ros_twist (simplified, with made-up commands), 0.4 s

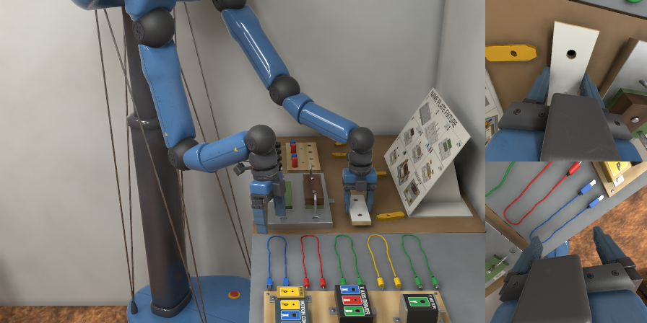R 476 -330 138, 13 -4 -99, -4 -100 3, 94. L 607 9 27, 1 0 -100, -91 -42 0, 55. Base. Camera 1046 -1546 964, -42 79 -44, 89 46 -3

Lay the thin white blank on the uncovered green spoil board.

right_twist: {linear: {x: 0.000, y: 0.000, z: 0.000}, angular: {x: 0.00, y: 0.00, z: 0.00}}
right_gripper: {position: 0.094}
left_twist: {linear: {x: -0.146, y: -0.014, z: 0.138}, angular: {x: 0.00, y: 0.00, z: 0.00}}
left_gripper: {position: 0.043}
cmd_vel: {linear: {x: 0.000, y: 0.000}, angular: {z: 0.000}}
